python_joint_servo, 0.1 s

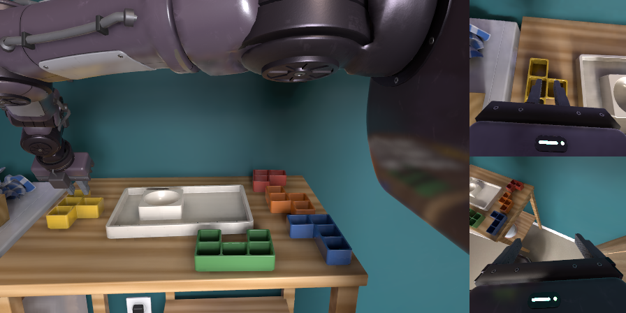R joints 91 124 -65 141 -61 21 -86, 366 -356 326, 62 28 -73, 44 -90 3, 110. L joints 70 69 -91 57 -33 13 -100, 616 581 68, 60 -5 -80, -9 -100 0, 24. Torso joints 784. Camera -212 307 405, 95 -11 -31, -12 -99 1
right.servo_j([1.582, 2.172, -1.127, 2.462, -1.070, 0.372, -1.507])
right.gripper.move(0.110)
left.servo_j([1.225, 1.204, -1.586, 0.990, -0.579, 0.235, -1.751])
left.gripper.move(0.024)
torso.move(0.784)

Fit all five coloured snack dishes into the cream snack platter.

right.servo_j([1.582, 2.171, -1.126, 2.462, -1.070, 0.371, -1.506])
left.servo_j([1.218, 1.195, -1.587, 0.977, -0.571, 0.239, -1.751])
